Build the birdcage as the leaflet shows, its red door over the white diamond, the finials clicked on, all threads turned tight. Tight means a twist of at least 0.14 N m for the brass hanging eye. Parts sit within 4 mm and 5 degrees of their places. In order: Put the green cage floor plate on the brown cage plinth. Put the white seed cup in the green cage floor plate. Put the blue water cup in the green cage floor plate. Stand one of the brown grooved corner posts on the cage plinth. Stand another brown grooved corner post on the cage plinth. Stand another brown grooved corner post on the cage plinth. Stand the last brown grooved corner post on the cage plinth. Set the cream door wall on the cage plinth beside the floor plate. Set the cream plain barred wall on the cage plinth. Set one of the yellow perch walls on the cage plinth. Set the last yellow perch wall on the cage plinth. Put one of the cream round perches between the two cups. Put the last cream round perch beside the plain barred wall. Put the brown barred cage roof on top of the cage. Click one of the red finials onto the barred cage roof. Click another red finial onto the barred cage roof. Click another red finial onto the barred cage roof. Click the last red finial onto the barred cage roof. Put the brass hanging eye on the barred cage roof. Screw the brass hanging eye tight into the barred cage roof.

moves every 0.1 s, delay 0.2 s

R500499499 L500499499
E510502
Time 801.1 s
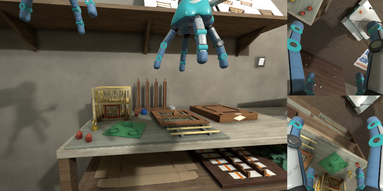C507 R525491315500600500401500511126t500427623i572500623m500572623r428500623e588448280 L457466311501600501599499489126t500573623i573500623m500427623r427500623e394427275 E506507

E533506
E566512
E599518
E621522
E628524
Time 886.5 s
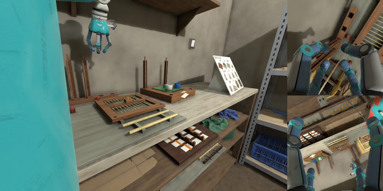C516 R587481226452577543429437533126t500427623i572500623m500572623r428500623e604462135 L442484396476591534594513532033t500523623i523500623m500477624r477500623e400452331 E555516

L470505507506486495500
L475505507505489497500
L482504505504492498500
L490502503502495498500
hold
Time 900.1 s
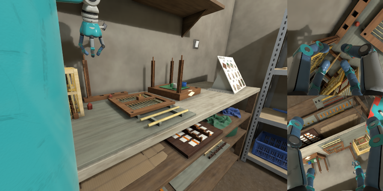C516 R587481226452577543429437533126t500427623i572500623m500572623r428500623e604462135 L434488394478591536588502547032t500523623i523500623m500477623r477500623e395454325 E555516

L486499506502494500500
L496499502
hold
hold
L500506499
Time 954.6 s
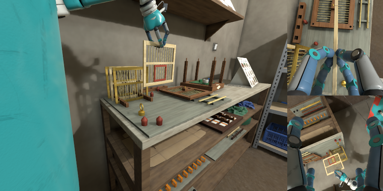C516 R588481226452577543430437533126t500427623i572500623m500572623r428500623e604462134 L516483387543579543590461481006t500509622i510500622m500490623r491500623e421454346 E555516

L463521502500502499500m498523485r520501487
L466518503500502500500m498523485
L473514503500502500500m498523485
L481509502m498523485
L491504501m498523485r520501487
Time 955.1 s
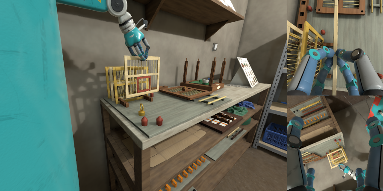C516 R587481226452577543429437533126t500427623i572500623m500572623r428500623e604462135 L496495389545579541589461478005t500509622i510500622m500490623r491500623e407446334 E555516

Lm498523485r520501487
Lm498523485r520501487
Li480501486m498523485r520501487
Li480501486m498523485r520501487
Lm498523485r520501487
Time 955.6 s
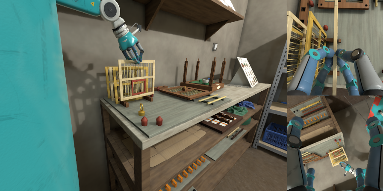C516 R587481226452577543429437533126t500427623i572500623m500572623r428500623e604462134 L493497389545579541589461477005t500509622i510500622m500490623r491500623e406446332 E555516

L499498499500501500500m498522485r520501487
L499499499i480501487m498522485r520501487
Li480501487m498523485r520501487
Li480501487m498523485r520501487
Li480501487m498523485r520501487
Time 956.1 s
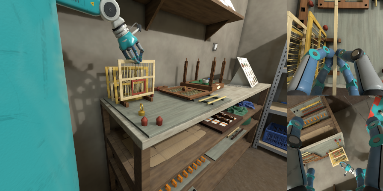C516 R588481226452577543429437533126t500427623i572500623m500572623r428500623e604462135 L493497389546579541589461476006t500509622i510500622m500490623r491500623e406446332 E555516

Li480501487m498522485r521501487
Li480501487m498522485r521501487
L500499501499501500500i480501487m498523485r521501487
L500501501498502500500i480501487m498523485r520501487
L500503501i480501487m498523485r521501487
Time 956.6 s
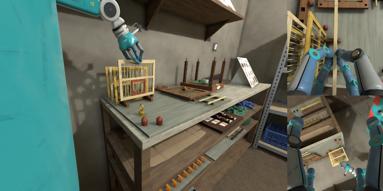C516 R588481226452577543429437533126t500427623i572500623m500572623r428500623e604462135 L493497389546579540589461476006t500509622i510500622m500490623r491500623e406446332 E555516

L500505500i480501487m498523485r521501487
L499506499i480501487m498523485r521501487
L499508499i480501487m498523485r521501487
L500510500i480501487m498523485r521501487
L500511500i480501487m498523485r521501487
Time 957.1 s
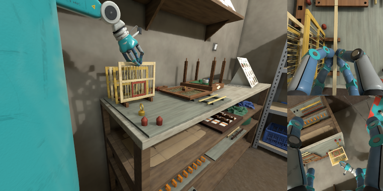C516 R588481226452577543429437533126t500427623i572500623m500572623r428500623e604462135 L493501389546580538589460476006t500509622i510500622m500490623r491500623e406446333 E555516

L499511499i480501487m498523485r521501487
L499507499i480501487m498523485r521501487
Li480501487m498523485r521501487
Lt499486492i480501487m498523485r521501487
Lt499486492i480501487m498523485r521501487
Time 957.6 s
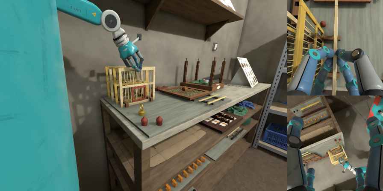C516 R587481226452577543429437533126t500427623i572500623m500572623r428500623e604462135 L493506390546580538588460475006t500509622i510500622m500490623r491500623e407447334 E555516

Lt499488493i483501489m498520487r518501489
Lt500495497i492500496m499509495r508500496
Lt500501500i501500500m500499500r499500500
Lt500502500i502500500m500498500r498500500
Lt500503500i503500500m500497500r497500500
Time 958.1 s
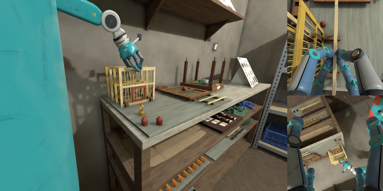C516 R587481226452577543429437533126t500427623i572500623m500572623r428500623e604462135 L493506389546580538588460475007t500510623i510500622m500490623r490500623e407447334 E555516

Lt500504500i503500500m500497500r496500500
Lt500508500i508500500m500492500r491500500
hold
Lt500504500i505500501m500495500r495500500
hold
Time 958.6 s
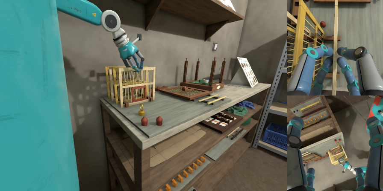C516 R588481226452577543429437533126t500427623i572500623m500572623r428500623e604462135 L493506390546580538588460475020t500517623i516500622m500484623r483500623e407447334 E555516

hold
L500491500
L500481500
L499474499501499501500
L500473498503498501500
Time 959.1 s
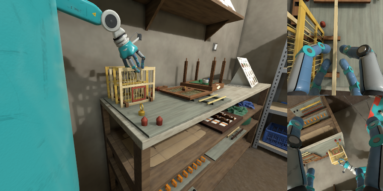C516 R587481226452577543429437533126t500427623i572500623m500572623r428500623e604462134 L493504390546580538588460475026t500520623i520500623m500480623r480500623e407446334 E555516

L500485499504497501500
L500500499504497500500
L500505500
L499502500
hold
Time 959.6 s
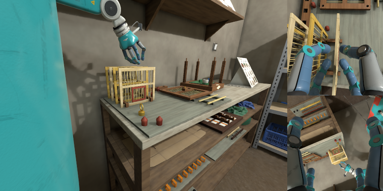C516 R588481226452577543429437533126t500427623i572500623m500572623r428500623e604462135 L494497389544578544590463477026t500520623i520500623m500480623r480500623e406445333 E555516

hold
L499507500
L499515500500500501500
L499518499
L500516499500501500500
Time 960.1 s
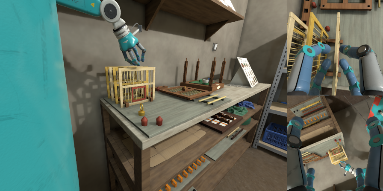C516 R588481226452577543429437533126t500427623i572500623m500572623r428500623e604462135 L493500389544578544590463477026t500520623i520500623m500480623r480500623e407446333 E555516

L500510500
L499503500
hold
hold
Lt500496500i495500500m500505500r505500500
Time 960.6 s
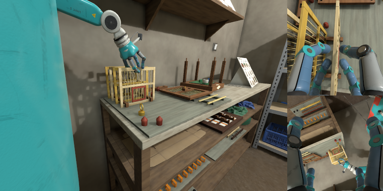C516 R588481226452577543429437533126t500427623i572500623m500572623r428500623e604462134 L493506389544578544590463476026t500520623i520500623m500480623r480500623e407446334 E555516

Li494500500
Lt500496501i494500500m500506500r506500500
Lt500496500i494500499m500506499r506500499
Lt500495500i494500500m500506500r506500500
Lt500494500i494500500m500505500r506500500
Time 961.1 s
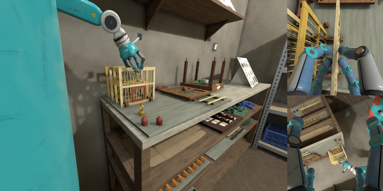C516 R588481226452577543429437533126t500427623i572500623m500572623r428500623e604462135 L493506389544578544590463476017t500516623i515500624m500485623r485500624e407446334 E555516

Lt500495500i499500500m500501500r500500499
Lt500497498i493500496m500507496r507500496
Lt500491494i484500490m500515491r515500491
Lt500486490i477500485m500523485r522500486
L500497499t500486491i478500485m500522485
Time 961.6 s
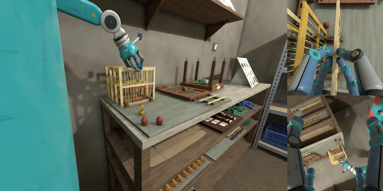C516 R588481226452577543429437533126t500427623i572500623m500572623r428500623e604462135 L493506389544578544590463476009t500511624i511500624m500489623r489500623e407446334 E555516

L500489499m500521486
L500481500e497501498
L499478500e497502498
L501479500
L510479502
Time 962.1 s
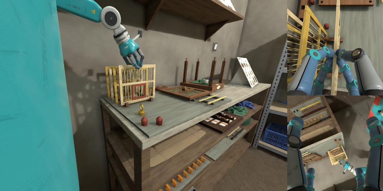C516 R588481226452577543429437533126t500427623i572500623m500572623r428500623e604462135 L493501389544578544590463476006t500510622i510500622m500490622r490500622e406446333 E555516

L521478505
L530475508
L536470509
L538467505
L538465502
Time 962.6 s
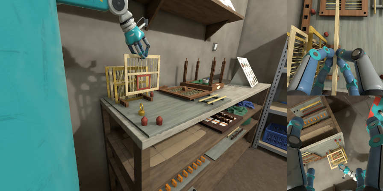C516 R587481226452577543429437533126t500427623i572500623m500572623r428500623e604462135 L504488392544579544590463476006t500510622i509500622m500490622r490500622e416451342 E555516

L538464499
L537464496e543502516
L537463495501499500500
L537463495501498500500
L536465495500496500500
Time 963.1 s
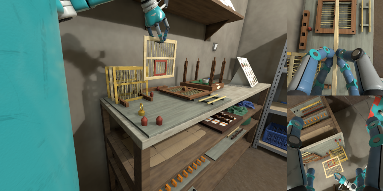C516 R587481226452577543429437533126t500427623i572500623m500572623r428500623e604462134 L525470392544579544590463477006t500510622i509500622m500490622r490500622e439455353 E555516

L533466495501495500500
L527471495501496500500
L520478496501497500500
L510488498501498500500
hold
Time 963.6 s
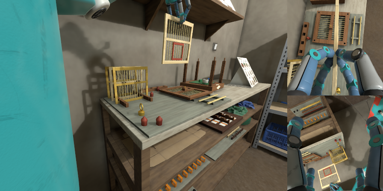C516 R588481226452577543429437533126t500427623i572500623m500572623r428500623e604462135 L542453390540579547592463483006t500510622i509500622m500490622r490500622e462450352 E555516

L499498500
hold
hold
B504500500
B511500500
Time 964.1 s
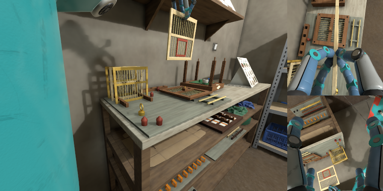C516 R588481226452577543429437533126t500427623i572500623m500572623r428500623e604462134 L544452390540578548592464484006t500510622i509500622m500490622r490500622e464449352 E555516

B518500500
L501500501 B525500500
B533500500
B540500500
B546500500
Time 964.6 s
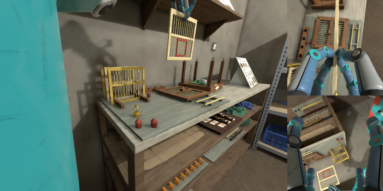C516 R587481226452577543429437533126t500427623i572500623m500572623r428500623e606462136 L544451390540578548592463484006t500510622i509500622m500490622r490500622e466449353 E555516

B552500500
Li479499486r520499488 B557500500
B561500500
B565500500
B568500499
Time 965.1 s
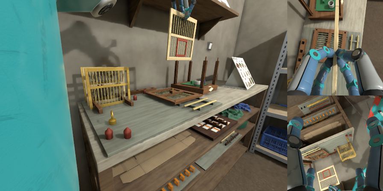C516 R587481226452577543429437533126t500427623i572500623m500572623r428500623e604462135 L544452390540578548592463484006t500510622i509500622m500490622r490500622e464449352 E555516

Li479499486r520499487 B569500499
Li479499486r520499487 B571500499
Li479499486r520499487 B571500499
Li479499486r520499487 B570500499
Li479499486r520499487 B569500499
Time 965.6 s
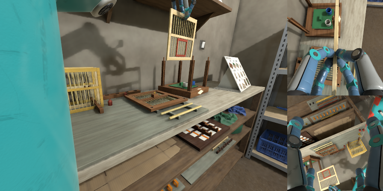C516 R587481226452577543429437533126t500427623i572500623m500572623r428500623e607462137 L544451390540578548592463484006t500510622i509500622m500490622r490500622e467449354 E555516

Li479499486r520499487 B567500499
Li479499486r520499487 B563500499
Li479499486r520499487 B558500499
Li479499486r520499487 B554500499
Li479499486r520499487 B549500500
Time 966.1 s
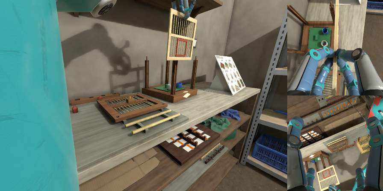C516 R588481226452577542430437533126t500427623i572500623m500572623r428500623e603462134 L544452390540579548592464484006t500510622i509500622m500490622r490500622e463449352 E555516

Li479499486r520498487 B543500500
Li479498486m500521486r520498487 B536500500
Li479498486r520498487 B528500500
Li479498486r520498487 B521500500
Li479498486r520498487 B514500500
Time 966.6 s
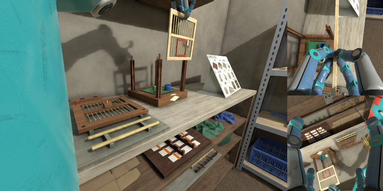C516 R587481226452577542430437533126t500427623i572500623m500572623r428500623e604462135 L544452390540579548592464484006t500510622i509500622m500490622r490500622e464449352 E555516

Li479498486r520498487
Li479498486r520498487
Li479498486r520498487
Li479498486r520498487
Li479498486r520498487
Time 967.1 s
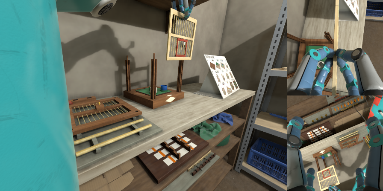C516 R587481226452577543429437533126t500427623i572500623m500572623r428500623e604462135 L544451390540578548592463484006t500510622i509500622m500490622r490500622e464449352 E555516

Li479498486r520498487
Li479498487r520498488
Li479498487r520498488
Li479498486r520498487
Li479498486r520498487
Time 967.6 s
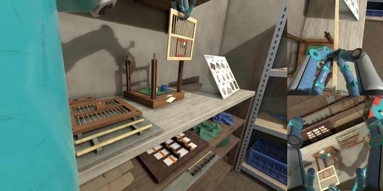C516 R588481226452577543429437533126t500427623i572500623m500572623r428500623e604462135 L544452390540578548592463484006t500510622i509500622m500490622r490500622e464449352 E555516

L498498499i479498486r520498487
L490496502499499500500i479498486r520498487
L480495506498498499500i479498486r520498487
L480493511497500498500i479498486r520498487
L486493515497502498500i479498486r520498487
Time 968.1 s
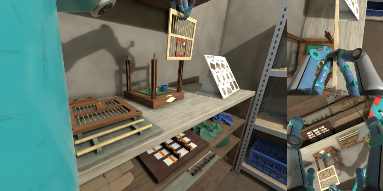C516 R588481226452577543430437533126t500427623i572500623m500572623r428500623e604462135 L541451391539579547592463485006t500510622i509500622m500490622r490500622e460449352 E555516

L494495511498502499500i479498486r520498487
L498497504i479498486r520498487
Li479498486r520498487
Li479498486r520498487
L499499498i479498486r520498487
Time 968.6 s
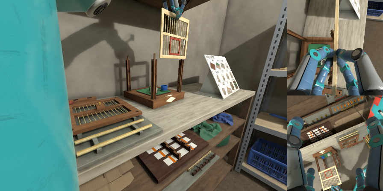C516 R588481226452577543429437533126t500427623i572500623m500572623r428500623e604462134 L537449396542580544591461485006t500510622i509500622m500490622r490500622e459449352 E555516

L499505492i479498486r519498487
L499512485i479498486r519498487
L496520480i479498486r519498488
L492525478500501500500i479498486r519498488
L489528479499502500500i479498486r519498488
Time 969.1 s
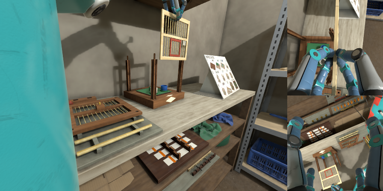C516 R588481226452577543429437533126t500427623i572500623m500572623r428500623e604462134 L537453391542580544591461485006t500510622i509500622m500490622r490500622e455451353 E555516

L488527481i479498486r519498488
L489522485i479498486r519498488
L491516488500501500500i479498486r519498488
L495508493i479498486r519498488
Li479498486r519498488
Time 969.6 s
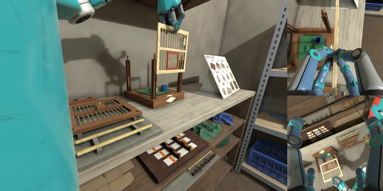C516 R588481226452577543429437533126t500427623i572500623m500572623r428500623e604462135 L531468381543580543590461483006t500510622i509500622m500490622r490500622e442455354 E555516

L499499499i479498486r519497488
Li479498486r519497488
Li479497486r519497488
Li479497486r519497488 B497500500
Li479497486r519497488 B490500500
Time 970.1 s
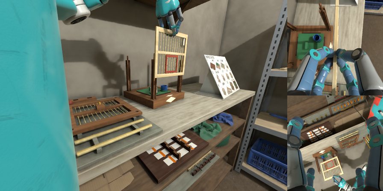C516 R587481226452577543429437533126t500427623i572500623m500572623r428500623e604462135 L531469380543580543590461482006t500510622i509500622m500490622r490500622e441455353 E555516

Li479497486r519497488 B482500500
Li479497486r519497488 B474500500
Li479497486r519497488 B467500500
Li479497486r519497488 B460500500
Li479497486r519497488 B453500500
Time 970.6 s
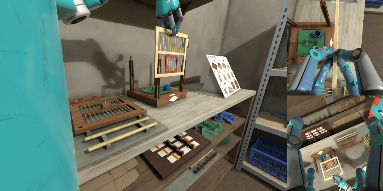C516 R587481226452577543430437533126t500427623i572500623m500572623r428500623e602462133 L531469380543580542590461483006t500510622i509500622m500490622r490500622e440455352 E555516

Li479497486r519497488 B447500500
Li479497486r519497488 B442500500
Li479497486r519497488 B437500500
Li479497486r519497488 B434500500
Li479497486r519497488 B432500500
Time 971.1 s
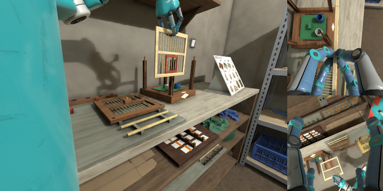C516 R587481226452577543430437533126t500427623i572500623m500572623r428500623e604462134 L531469380543580542590461483006t500510622i509500622m500490622r490500622e441455353 E555516

Li479497486r519497488 B431500500
Li479497486r519497488 B429500500
Li479497486r519497488 B429500500
Li479497486r519497488 B431500500
Li479497486r519497488 B433500500
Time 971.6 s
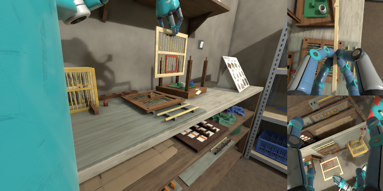C516 R588481226452577543430437533126t500427623i572500623m500572623r428500623e601462132 L531469380543580542590461483006t500510622i509500622m500490622r490500622e438455351 E555516

Li479497485r519497488 B436500500
Li479497485r519497488 B440500500
Li479497486r519497488 B444500500
Li479497486r519497488 B450500500
Li479497486r519497488 B456500500
